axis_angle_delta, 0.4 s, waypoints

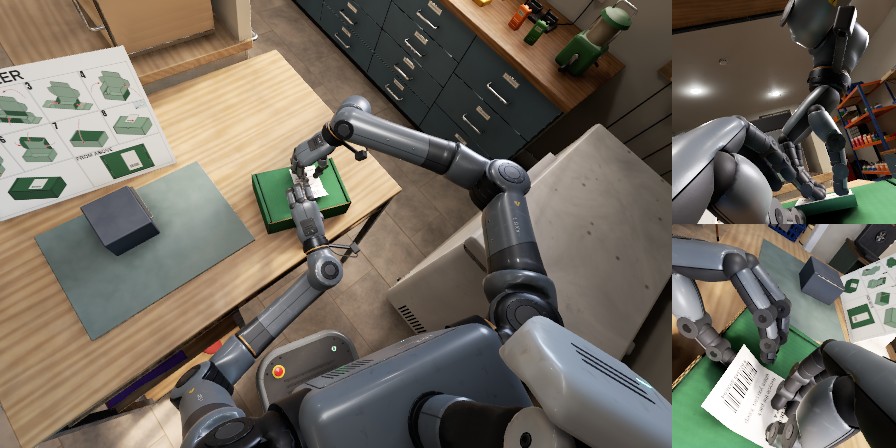R 601 -88 892, -5 -9 -99, 8 99 -10, 12, tips 17 32 124, 25 60 124, 6 61 124, -14 63 121. L 540 -53 906, 84 -21 -50, -54 -27 -80, 27, tips 16 -22 124, 25 -65 125, 6 -66 125, -14 -66 121. Base. Camera 172 162 1645, 32 -32 -89, -35 -91 20

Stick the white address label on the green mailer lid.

right position: 0.0 -0.6 -1.6; rotation: -0.13 0.94 -0.33 1.0; gripper: 2.2; thumb: 0.0 0.0 0.0; index: 0.1 1.1 0.2; middle: 0.0 0.8 0.4; ring: 0.0 0.0 0.1
left position: -0.5 -0.2 0.2; rotation: -0.11 0.85 -0.52 0.5; gripper: 2.1; thumb: 0.1 -0.6 0.0; index: 0.0 0.0 0.0; middle: 0.0 -0.1 0.0; ring: 0.0 0.0 0.0
base: 0.0 0.0 0.0
